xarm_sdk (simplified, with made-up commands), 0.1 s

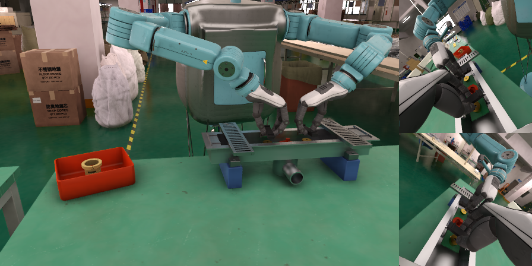R 475 -54 135, -7 9 -99, 31 95 6, 12, tips 15 33 124, 21 59 125, 4 60 125. L 493 54 134, -10 -4 -99, 5 100 -5, 12, tips 15 -33 124, 21 -60 126, 4 -61 125. Base. Camera 1185 -457 438, -90 26 -36, 28 96 -1
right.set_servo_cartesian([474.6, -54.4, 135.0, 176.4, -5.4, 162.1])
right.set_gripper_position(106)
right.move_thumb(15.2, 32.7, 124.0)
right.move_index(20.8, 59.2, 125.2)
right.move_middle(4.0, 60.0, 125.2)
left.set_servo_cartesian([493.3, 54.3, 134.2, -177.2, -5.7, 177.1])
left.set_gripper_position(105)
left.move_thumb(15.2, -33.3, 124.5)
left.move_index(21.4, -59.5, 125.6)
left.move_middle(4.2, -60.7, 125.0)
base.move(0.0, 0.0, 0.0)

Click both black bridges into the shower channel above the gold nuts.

right.set_servo_cartesian([474.3, -54.3, 129.0, 176.2, -5.2, 169.1])
right.set_gripper_position(0)
right.move_thumb(17.0, 49.3, 118.6)
right.move_index(20.2, 48.2, 121.2)
right.move_middle(4.3, 54.8, 123.1)
left.set_servo_cartesian([493.1, 53.8, 129.3, -177.2, -5.7, 170.4])
left.set_gripper_position(0)
left.move_thumb(17.3, -52.3, 118.2)
left.move_index(20.3, -47.2, 121.3)
left.move_middle(4.8, -55.1, 123.3)
